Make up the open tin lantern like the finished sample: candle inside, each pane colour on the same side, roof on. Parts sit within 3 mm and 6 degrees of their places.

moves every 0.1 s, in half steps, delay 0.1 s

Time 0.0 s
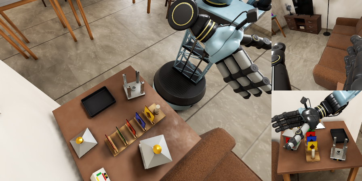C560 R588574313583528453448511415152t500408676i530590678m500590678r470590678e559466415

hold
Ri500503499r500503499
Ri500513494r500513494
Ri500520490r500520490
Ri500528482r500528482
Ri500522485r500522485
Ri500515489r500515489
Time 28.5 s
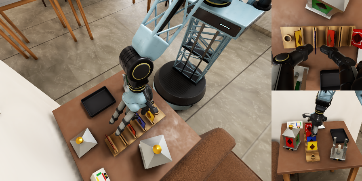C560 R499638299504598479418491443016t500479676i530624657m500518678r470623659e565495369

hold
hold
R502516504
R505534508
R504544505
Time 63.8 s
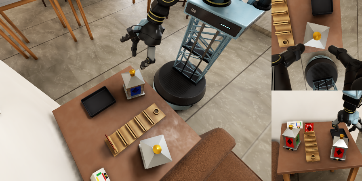C560 R500607356468594489455495589059t500458676i530623658m500540678r470624657e613472380

hold
hold
hold
hold
hold
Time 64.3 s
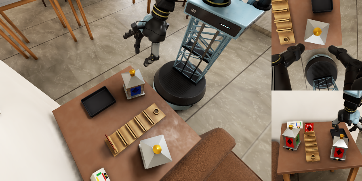C560 R503605357468594489455495589059t500458676i530624657m500540678r470624657e616470381

hold
hold
hold
hold
hold
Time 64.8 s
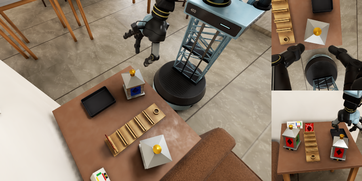C560 R503605357468594489455495589059t500458676i530624657m500540678r470624657e616471381

hold
hold
hold
hold
hold
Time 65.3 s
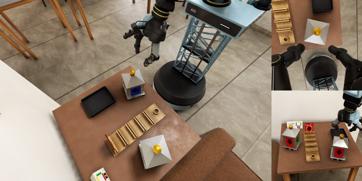C560 R503605357468594489455495589059t500458676i530624657m500540678r470624657e616471381

done
